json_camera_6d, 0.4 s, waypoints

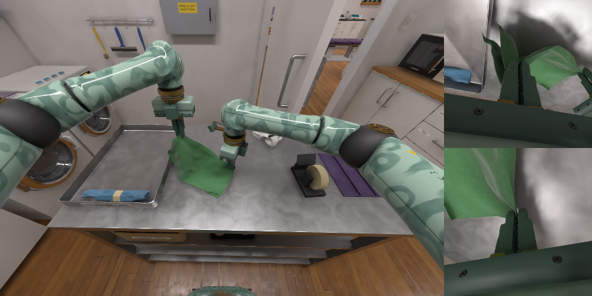R 34 63 542, -2 73 68, 40 -62 68, 4. L -140 -49 498, -1 77 64, 100 1 0, 3. Base. Head 0 45. Camera 477, 0 -71 -71
{"right": {"position": [0.034, 0.063, 0.542], "rotation": [-0.917, -0.286, 0.279, 0.399, -0.620, 0.676], "gripper": 0.004}, "left": {"position": [-0.140, -0.049, 0.498], "rotation": [0.004, -0.644, 0.765, 1.000, 0.007, 0.000], "gripper": 0.003}, "base": [0.000, 0.000, 0.000], "head": [0.000, 0.786]}

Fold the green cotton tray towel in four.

{"right": {"position": [0.059, 0.035, 0.475], "rotation": [-0.975, -0.154, 0.158, 0.220, -0.645, 0.732], "gripper": 0.000}, "left": {"position": [-0.140, -0.026, 0.454], "rotation": [0.004, -0.644, 0.765, 1.000, 0.003, -0.003], "gripper": 0.005}, "base": [0.000, 0.000, 0.000], "head": [-0.001, 0.786]}
